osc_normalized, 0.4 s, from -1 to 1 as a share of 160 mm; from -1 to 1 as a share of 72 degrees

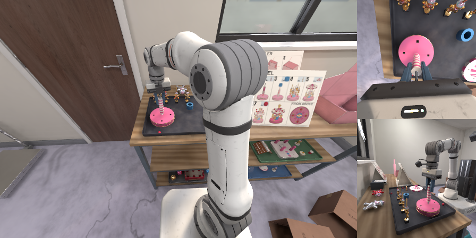R 522 224 135, 0 0 -100, 21 -98 0, 23. Base. Camera 5 147 518, 71 -3 -71, -4 -100 0

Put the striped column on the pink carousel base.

[0.011, 0.005, -0.004, 0.000, 0.000, 0.000, 0.77, 0.000, 0.000, 0.000]
